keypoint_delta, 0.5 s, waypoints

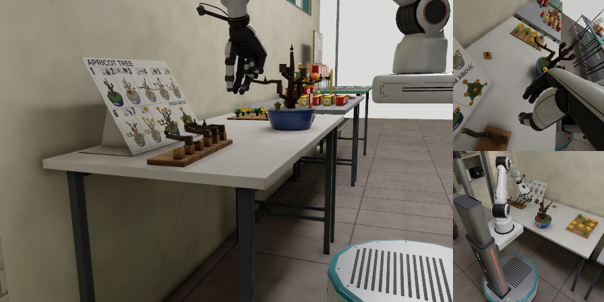R 26 33 1253, -18 98 -9, 48 17 86, 37, tips 21 37 177, 33 96 178, 9 95 178, -14 57 93, -30 56 85. Base. Camera 945, 0 19 98, 100 2 0

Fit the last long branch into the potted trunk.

R380563448535504490489498496t500500500r500501499l500500500 B500500500
